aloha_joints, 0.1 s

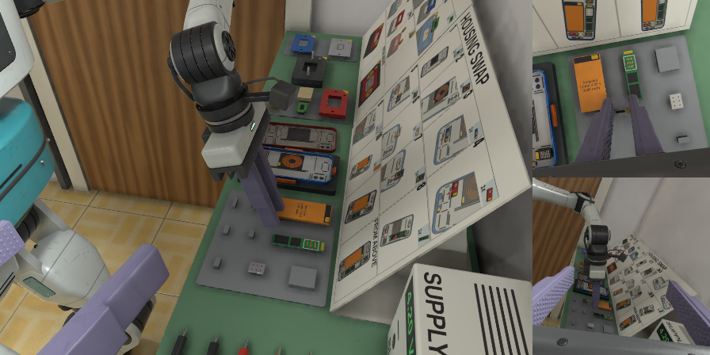R joints 15 49 19 115 -52 76 -58, 402 -206 303, 24 97 -7, 93 -21 29, 128. L joints 98 33 -101 113 -106 77 81, 482 101 46, 33 -1 -94, -3 -100 0, 21. Torso joints 280. Camera 564 -354 533, -15 73 -67, 98 20 0
[1.705, 0.568, -1.770, 1.965, -1.856, 1.345, 1.415, 0.17, 0.269, 0.848, 0.327, 2.011, -0.914, 1.327, -1.021, 1.00, 0.280]

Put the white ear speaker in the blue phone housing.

[1.735, 0.682, -1.791, 1.942, -1.824, 1.308, 1.285, 0.14, 0.272, 0.849, 0.326, 2.010, -0.914, 1.327, -1.018, 1.00, 0.279]
